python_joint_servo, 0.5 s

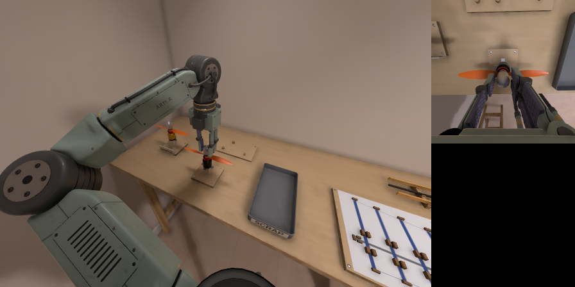R joints -83 107 64 107 -115 -109 158, 601 182 142, 0 0 -100, -17 -99 0, 31. Torso joints 569. Base. Head 18 37. Camera 238 28 462, 75 25 -61, 32 -95 0
arm.servo_j([-1.446, 1.871, 1.113, 1.861, -2.011, -1.898, 2.749])
arm.gripper.move(0.031)
torso.move(0.569)
base.move(0.000, 0.000, 0.000)
head.move(0.322, 0.652)

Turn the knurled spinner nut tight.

arm.servo_j([-1.496, 1.980, 1.181, 1.855, -2.087, -1.800, 1.660])
torso.move(0.568)
